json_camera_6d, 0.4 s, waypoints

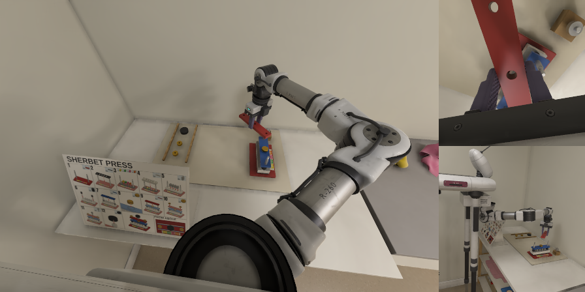R 162 -101 705, 0 64 77, 82 -44 36, 36. Base. Head 7 50. Camera 1460, 0 -64 -77
{"arm": {"position": [0.162, -0.101, 0.705], "rotation": [-0.569, -0.632, 0.527, 0.823, -0.436, 0.365], "gripper": 0.036}, "base": [0.000, 0.000, 0.000], "head": [0.122, 0.871]}

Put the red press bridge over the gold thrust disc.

{"arm": {"position": [0.204, -0.053, 0.664], "rotation": [-0.025, -0.764, 0.644, 1.000, -0.018, 0.017], "gripper": 0.026}, "base": [0.000, 0.000, 0.000], "head": [0.121, 0.871]}
